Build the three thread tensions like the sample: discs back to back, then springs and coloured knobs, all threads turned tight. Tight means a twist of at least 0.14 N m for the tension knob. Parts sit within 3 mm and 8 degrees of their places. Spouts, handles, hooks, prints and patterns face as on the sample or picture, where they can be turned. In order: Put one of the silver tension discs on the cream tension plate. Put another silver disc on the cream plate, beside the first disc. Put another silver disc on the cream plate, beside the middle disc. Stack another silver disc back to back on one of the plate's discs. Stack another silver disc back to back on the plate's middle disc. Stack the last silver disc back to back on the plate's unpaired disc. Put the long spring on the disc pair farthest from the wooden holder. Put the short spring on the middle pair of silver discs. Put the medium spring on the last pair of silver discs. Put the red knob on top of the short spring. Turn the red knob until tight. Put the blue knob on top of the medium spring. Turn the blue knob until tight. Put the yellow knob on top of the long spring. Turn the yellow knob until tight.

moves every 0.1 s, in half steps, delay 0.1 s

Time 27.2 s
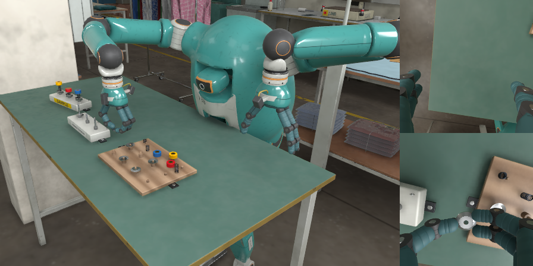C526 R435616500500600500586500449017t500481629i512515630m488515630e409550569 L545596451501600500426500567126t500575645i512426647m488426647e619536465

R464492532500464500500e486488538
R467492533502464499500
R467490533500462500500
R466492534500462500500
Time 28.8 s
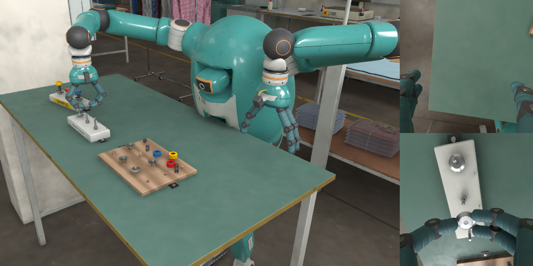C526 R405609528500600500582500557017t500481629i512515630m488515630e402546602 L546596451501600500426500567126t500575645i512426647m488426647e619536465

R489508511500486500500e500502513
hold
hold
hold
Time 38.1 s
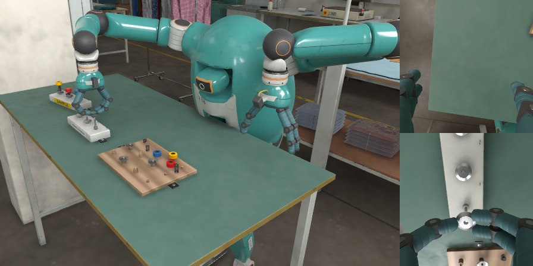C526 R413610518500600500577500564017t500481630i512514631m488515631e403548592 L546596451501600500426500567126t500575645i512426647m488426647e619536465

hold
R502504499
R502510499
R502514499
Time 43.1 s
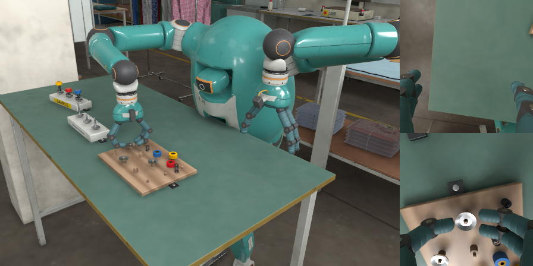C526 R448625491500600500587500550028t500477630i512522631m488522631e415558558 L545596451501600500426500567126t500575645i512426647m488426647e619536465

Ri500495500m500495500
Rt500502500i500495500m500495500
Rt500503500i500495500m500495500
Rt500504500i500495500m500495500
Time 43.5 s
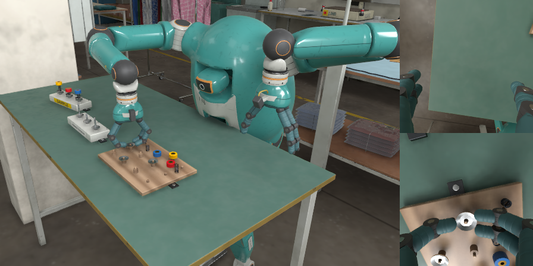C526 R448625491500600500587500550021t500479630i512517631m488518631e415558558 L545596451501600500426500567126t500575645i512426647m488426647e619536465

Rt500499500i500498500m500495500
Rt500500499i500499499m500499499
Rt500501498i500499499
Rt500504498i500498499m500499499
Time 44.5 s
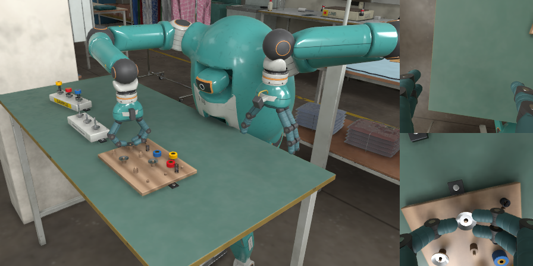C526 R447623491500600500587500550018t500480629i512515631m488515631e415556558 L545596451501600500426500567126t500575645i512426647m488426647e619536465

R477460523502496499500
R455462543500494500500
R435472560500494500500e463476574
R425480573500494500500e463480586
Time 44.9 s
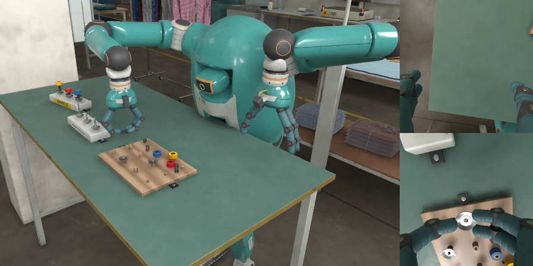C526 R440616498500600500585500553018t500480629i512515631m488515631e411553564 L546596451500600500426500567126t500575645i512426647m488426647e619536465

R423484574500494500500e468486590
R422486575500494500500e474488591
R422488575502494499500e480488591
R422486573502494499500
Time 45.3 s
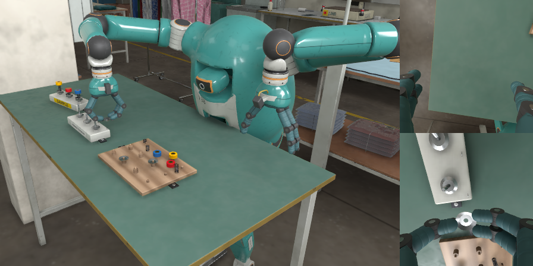C526 R423612514500600499582500557018t500480629i512515631m488515631e404549584 L545597451501600500426500567126t500575645i512426647m488426647e619536465

R422484575500494500500
R420486577501494502500
R422486575501494502500
R427488569500494500500
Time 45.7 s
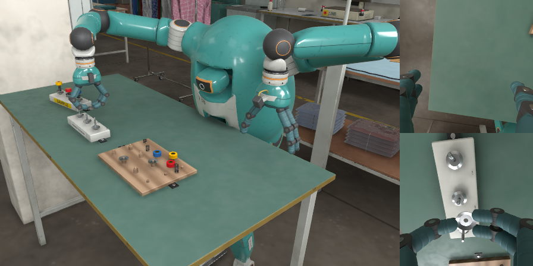C526 R406609531500600500580500560018t500480629i512515631m488515631e402547603 L545596451500600500426500567126t500575645i512426647m488426647e619536465

R434494561500496500500e508486557
R451504545500496500500
R471510528501496502500
R487510513
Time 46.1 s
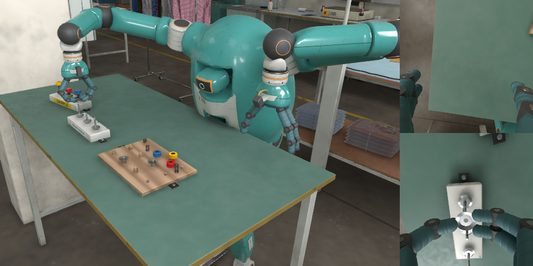C526 R393609543500600500577500563018t500480629i512515631m488515631e403545616 L546596451501600500426500567126t500575645i512426647m488426647e619535465

hold
hold
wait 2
R500504497
R500508497
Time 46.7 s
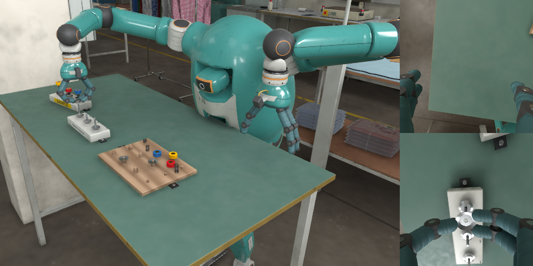C526 R392609543500600500577500564018t500480629i512515631m488515631e403545617 L545596451501600500426500567126t500575645i512426647m488426647e619536465

R500510500
R500510500
R500514500
R501520502
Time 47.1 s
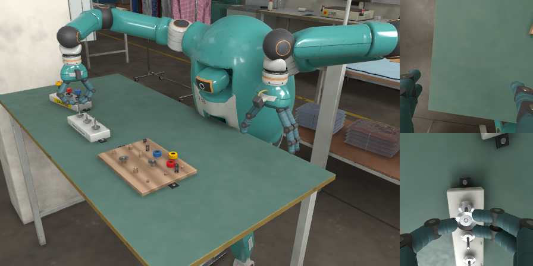C526 R392611543500600500577500564018t500480629i512515631m488515631e403546617 L545596451501600500426500567126t500575645i512426647m488426647e619536465

R501528502
R500532500
R500532500
R500526500499500498500t500501500
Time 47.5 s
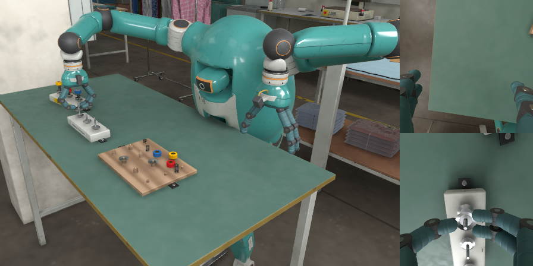C526 R393617543500600500577500564018t500480629i512515630m488515630e403548617 L546596451501600500426500567126t500575645i512426647m488426647e619536465

R500514500i500499500m500499500
R500506500t500499500i500501500m500501500
Rt500498499i500503500m500503500
Rt500496500i500504500m500504500
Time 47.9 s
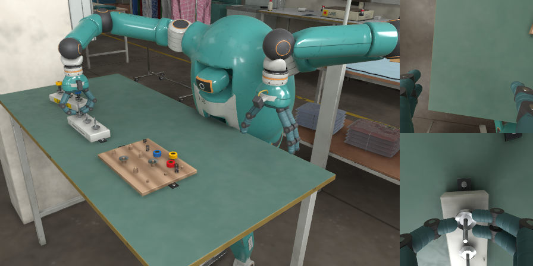C526 R392621543500600500577500564018t500480630i512515631m488515631e403549617 L545596451501600500426500567126t500575645i512426647m488426647e619536465

Rt500493500i500509500m500509500
Rt500495500i500508500m500508500
Rt500497500
hold
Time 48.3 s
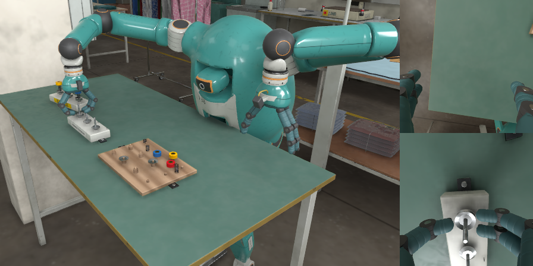C526 R392621543500600500577500564031t500474629i512522631m488522631e403550617 L545596451501600500426500567126t500575645i512426647m488426647e619536465

hold
hold
R500486497i500502500m500502500
R505470491
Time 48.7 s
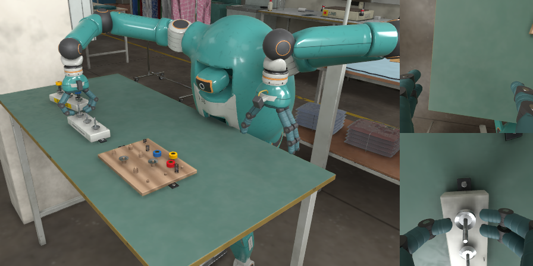C526 R393620543500600500577500564035t500473629i512525631m488525631e403550617 L545596451501600500426500567126t500575645i512426647m488426647e619536465

R522466470i500501500m500501500
R540472447
R552482427e494496434
R559492416
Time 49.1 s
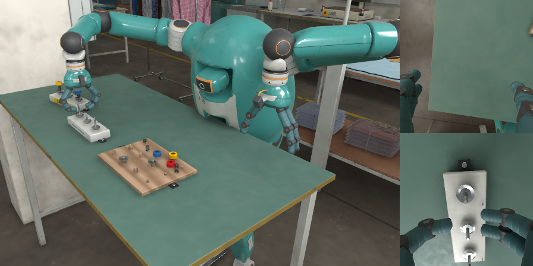C526 R399614535500600499577500564036t500473629i512526631m488526631e402549611 L546596451501600500426501567126t500575645i512426647m488426647e619536465

R562500414
R564502413
R564502413
R566502412
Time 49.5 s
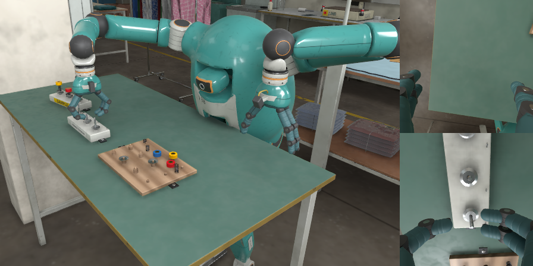C526 R412614516500600500577500564036t500473629i512526631m488526631e402550593 L545596451501600500426501567126t500575645i512426647m488426647e619536465

R562502414e525502408
R564500413
R564500413
R562502414
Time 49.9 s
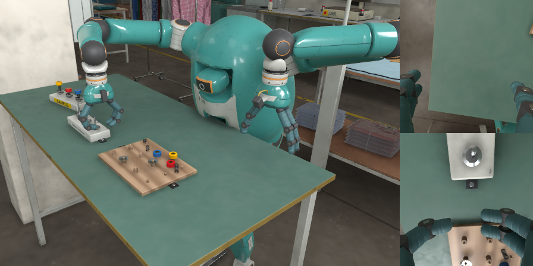C526 R428614494500600500577500564036t500473629i512526631m488526631e410552567 L545596451501600500426501567126t500575645i512426647m488426647e619536465

R562502414
R562504414e560502414
R557510423
R550518434
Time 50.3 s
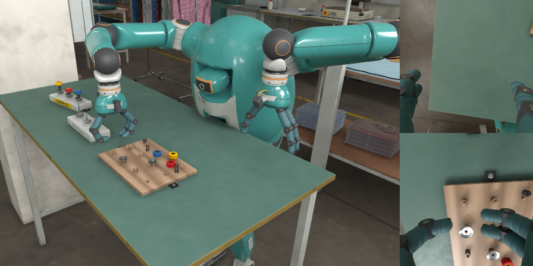C526 R440615478500600500577500564036t500473629i512526631m488526631e419553552 L545596451501600500426501567126t500575645i512426647m488426647e619536465

R530528457
R516530478
R504520492
hold
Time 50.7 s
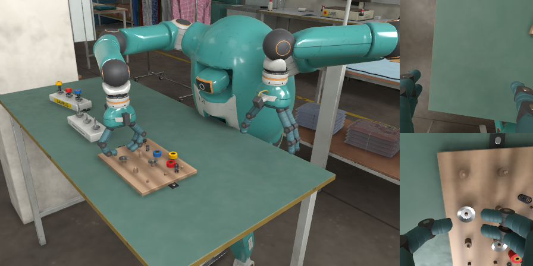C526 R447620470500600500577500564036t500473629i512526631m488526631e428557543 L545596451501600500426501567126t500575645i512426647m488426647e619536465

R498502501
hold
hold
hold
R501508502
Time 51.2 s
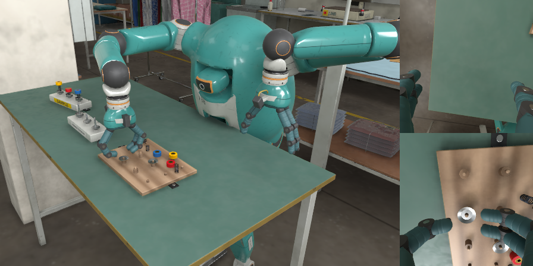C526 R446621470500600500577500564036t500473629i512526631m488526631e428557543 L545596451501600500426500567126t500575645i512426647m488426647e619536465

R503516500
R503522500
R500520500
R500512500
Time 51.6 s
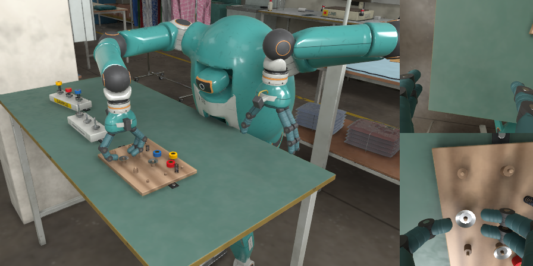C526 R447624470500600500577500564036t500473629i512526631m488526631e428559543 L546596451501600500426500567126t500575645i512426647m488426647e619536465

hold
hold
Rt500505500i500495500m500495500
hold
Rt500505500i500495500m500495500
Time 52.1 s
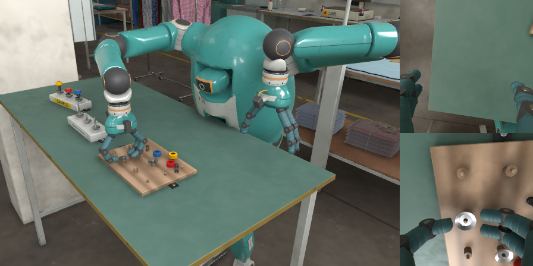C526 R447625470500600500577500564032t500475629i512524631m488524631e428560543 L545596451501600500426500567126t500575645i512426647m488426647e619536465

Ri500495500m500495500
Rt500502500i500495500m500495500
Rt500502500i500495500m500495500
Rt500503500i500495500m500495500
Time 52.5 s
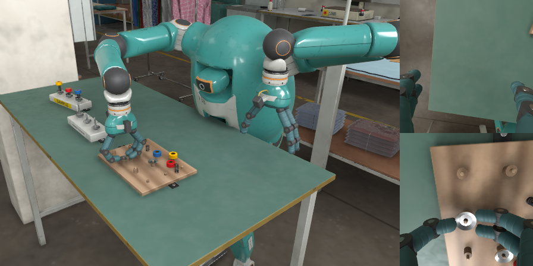C526 R447625470500600500577500564023t500479630i512519631m488518631e428560543 L545596451501600500426500567126t500575645i512426647m488426647e619536465

Rt500503500i500495500m500495500
Rt500499500i500495500m500495500
Rt500500499i500499499m500500499
Rt500502499i500499499m500499499
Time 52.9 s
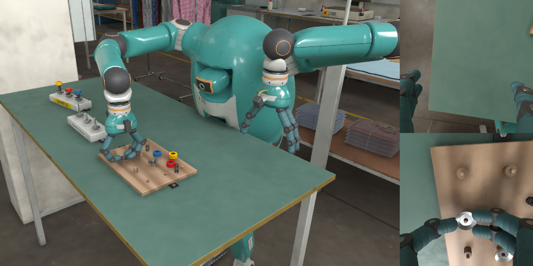C526 R447625470500600499577500564018t500479630i512514631m488514631e428560543 L546596451501600500426500567126t500575645i512426647m488426647e619536465

hold
Rt500504499i500499500m500498500
Rt500503499
hold
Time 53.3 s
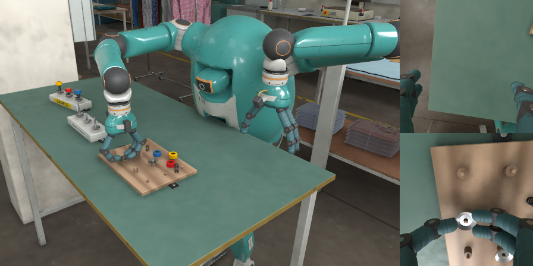C526 R447625470500600499577500564018t500480629i512515631m488515631e428560543 L545596451501600500426500567126t500575645i512426647m488426647e619536465

hold
R500492500
R497480502
R490470513
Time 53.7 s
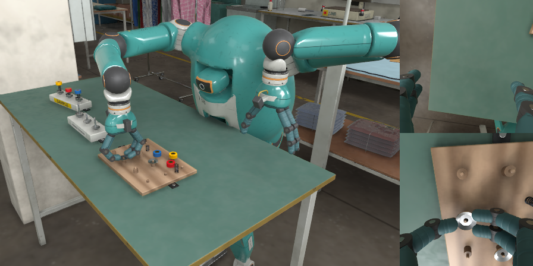C526 R447624470500600500577500564018t500480629i512515631m488515631e428560543 L545597451501600500426500567126t500575645i512426647m488426647e619536465

R479466529
R463470551e457474546
R451476571e444474566
R442482582
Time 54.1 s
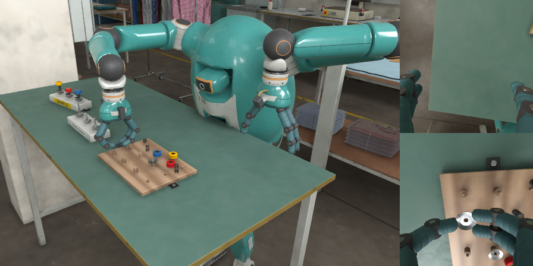C526 R441617478500600499577500564018t500480629i512515631m488515631e422555549 L546596451500600500426500567126t500575645i512426647m488426647e619536465

R439486588
R438484586
R439486585503500500500
R439486585e468480586
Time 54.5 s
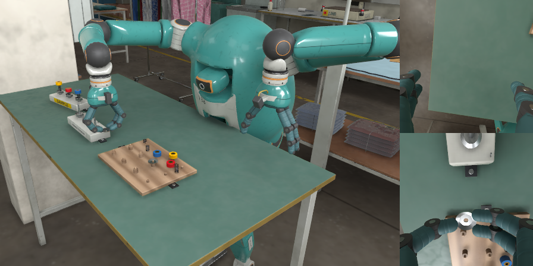C526 R427614497500600499577501564018t500480629i512515631m488515631e410552568 L545596451500600500426500567126t500575645i512426647m488426647e619536465

R439488585
R439486585
R440486586
R443488580
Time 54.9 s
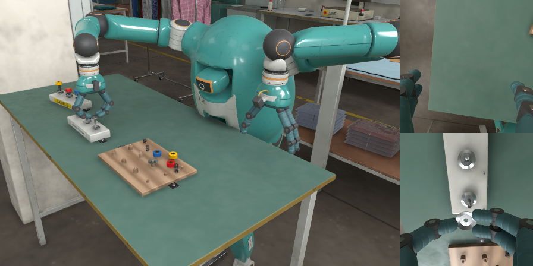C526 R414611516500600500577500564018t500480629i512515631m488515631e403549588 L545596451500600500426500567126t500575645i512426647m488426647e619536465

R449494572t500502500i500498499m500497498
R463504551
R478510530500498500500
R490510513
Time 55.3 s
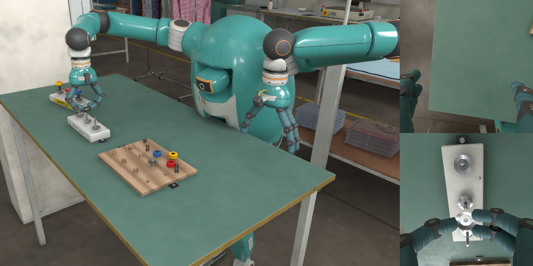C526 R404610529500600500577500564017t500480630i512515631m488515631e402548604 L545596451500600500426500567126t500575645i512426647m488426647e619536465

hold
R500500500
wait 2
R500506500
R500512500
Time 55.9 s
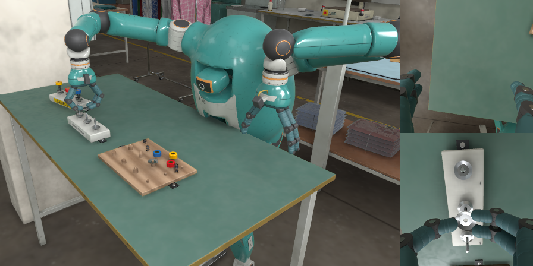C526 R403611530500600500577500564017t500480630i512514631m488514631e402548605 L545596451501600500426500567126t500575645i512426647m488426647e619536465

R500514500
R500512500e500498497
R500510500
R500510500
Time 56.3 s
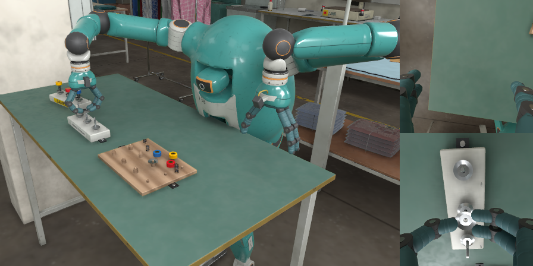C526 R403614530500600500577500564017t500480630i512514631m488514631e402549605 L545596451501600500426500567126t500575645i512426647m488426647e619536465

R500516500
R500520500
R500524500
R500524500i500499500m500498500
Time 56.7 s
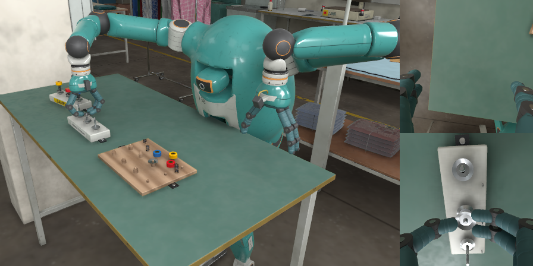C526 R403617530500600500577500564017t500480630i512514631m488514631e402550605 L545596451501600500426500567126t500575645i512426647m488426647e619536465

R500516500t500501500m500499500
R500508500t500499500i500501500m500501500
Rt500497500i500502500m500502500
Rt500496500i500504500m500504500
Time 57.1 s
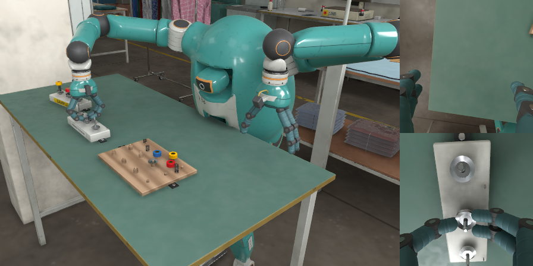C526 R403621530500600500577500564018t500480630i512515631m488515631e401551605 L545596451501600500426500567126t500575645i512426647m488426647e619536465

Rt500495500i500505500m500505500
Rt500495500i500509500m500509500
Rt500497499
hold
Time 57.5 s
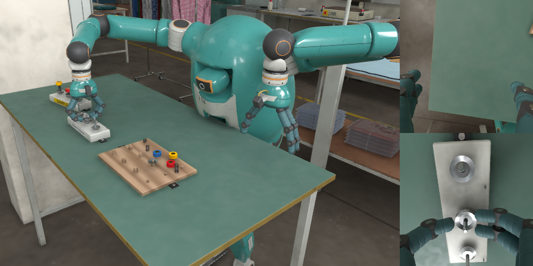C526 R403621530500600500577500564028t500475630i512520631m488520631e401551605 L545596451501600500426500567126t500575645i512426647m488426647e619536465

hold
hold
R504488495t500499500i500501500m500501500
R511478489500498500500
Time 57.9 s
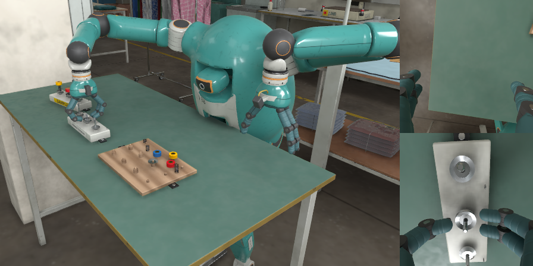C526 R403621530500600500577500564035t500473629i512525631m488525631e401551604 L545596451501600500426500567126t500575645i512426647m488426647e619536465

R531480468500496500500
R551490451500496500500
R564496436500496500500e505502428
R571500428502494499500e509502417
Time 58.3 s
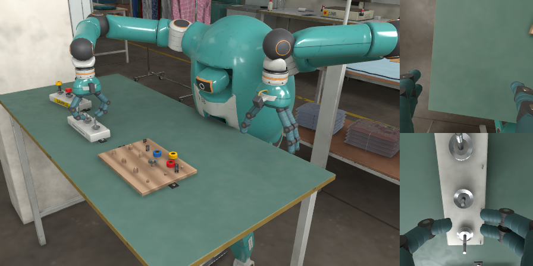C526 R410617524500600500575500566036t500473629i512526631m488525631e401551598 L545596451501600500426501567126t500575645i512426647m488426647e619536465

R572500427500494500500e514508416
R573500428500496500500e519508417
R573500428500496500500e527502414
R573502428500494500500
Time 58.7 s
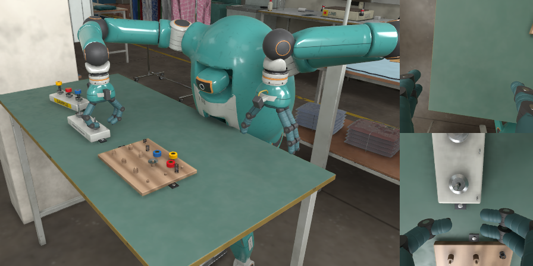C526 R427617506500600500572500569036t500473629i512526631m488526631e406552575 L545596451501600500426501567126t500575645i512426647m488426647e619536465

R572502427500494500500
R572502427
R573502428498496501500
R571500428498494501500
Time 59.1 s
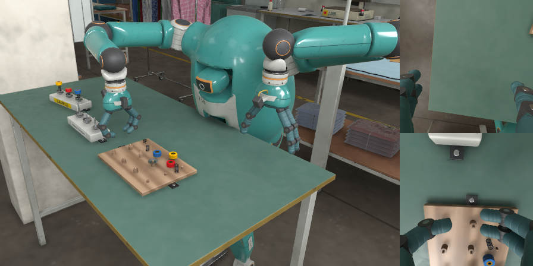C526 R442617492500600501570499571036t500473629i512526631m488526631e413554561 L545596451501600500426501567126t500575645i512426647m488426647e619536465

R572500427499494498500e561500425
R572502429499494498500
R569504432
R561506438498496501500
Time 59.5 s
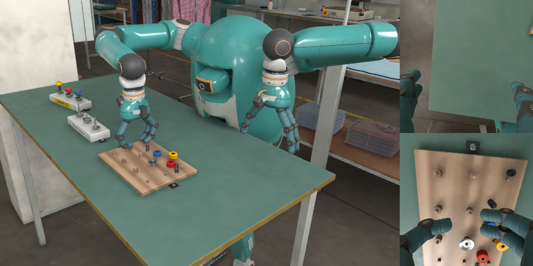C526 R458618477500600501567499574036t500473629i512526631m488526631e427555544 L545596451501600500426501567126t500575645i512426647m488426647e619536465

R543512457498496501500
R524516476499496498500
R510512490499498498500
R502504496
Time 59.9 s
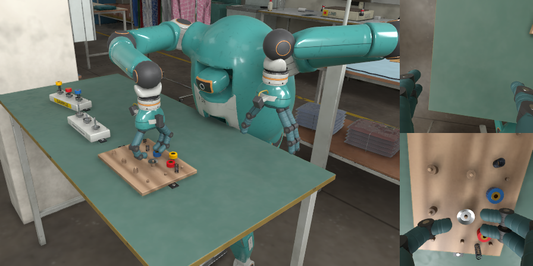C526 R468620467500600501565499576036t500473629i512526631m488526631e438557535 L546596451501600500426501567126t500575645i512426647m488426647e619536465

hold
hold
R501510502
R501518502
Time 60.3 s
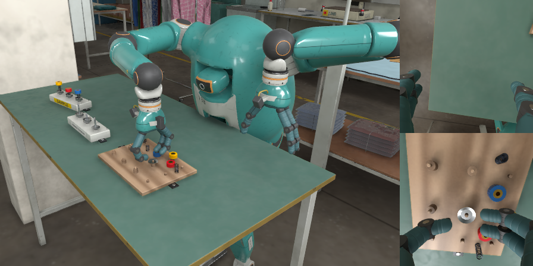C526 R468621466500600500565500576036t500473629i512526631m488526631e438558535 L546596451501600500426500567126t500575645i512426647m488426647e619536465

R503522500
R500518500
R500512500
R500504500
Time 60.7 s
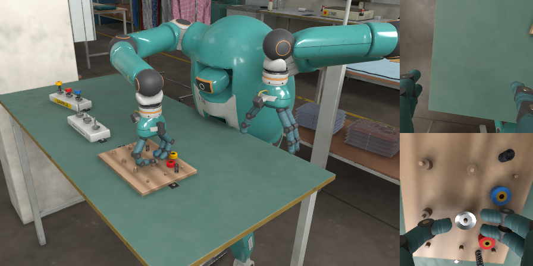C526 R468625466500600500565500576036t500473629i512526631m488526631e439560535 L546596451501600500426500567126t500575645i512426647m488426647e619536465

hold
Rt500505500i500495500m500495500
Rt500506500
Ri500495500m500494500
Rt500503500i500495500m500494500
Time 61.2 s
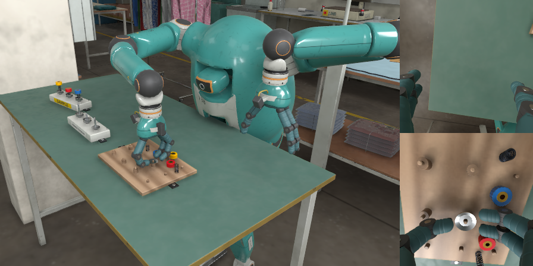C526 R468625466500600500565500576030t500476630i512523631m488523631e439560535 L546596451501600500426500567126t500575645i512426647m488426647e619536465

Rt500502500i500495500m500494500
Rt500502500i500495500m500494500
Rt500503500i500495500m500494500
Rt500499500i500495500m500499500
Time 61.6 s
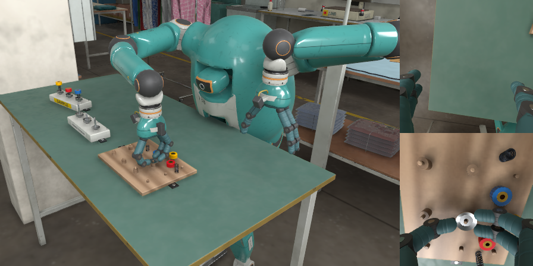C526 R468625466500600500565500576021t500479630i512517631m488516631e439560535 L545596451501600500426500567126t500575645i512426647m488426647e619536465

Ri500497500m500500499
Rt500502499i500499499m500498499
Rm500498499
Rt500504499i500499499m500497499
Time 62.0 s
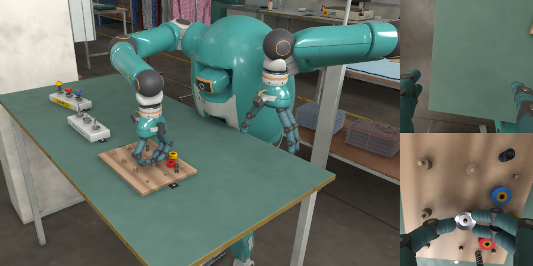C526 R468625466500600500565500576019t500479630i512514631m488515631e439560535 L546596451501600500426500567126t500575645i512426647m488426647e619536465

hold
hold
R500492500
R497482502t500502499
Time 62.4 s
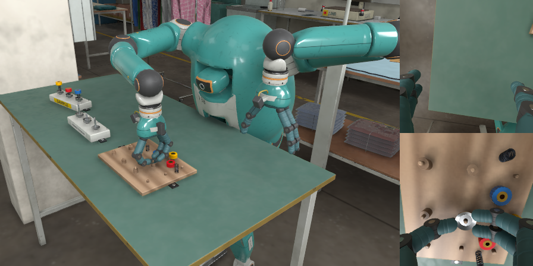C526 R468625466500600500565500576018t500480629i512515631m488515631e439560535 L546596451501600500426500567126t500575645i512426647m488426647e619536465

R485474514498502501500e481476512
R471474528500504500500
R451476545500506500500
R435480563500506500500
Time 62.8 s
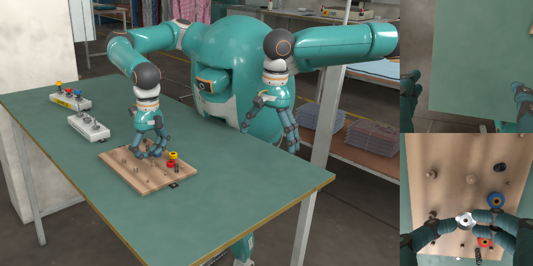C526 R465620469500600500566500575018t500480630i512515631m488515631e434557538 L546596451500600500426500567126t500575645i512426647m488426647e619536465

R427482572500506500500
R427484572502506499500e435484573
R425484570503506500500
R424482571503506500500
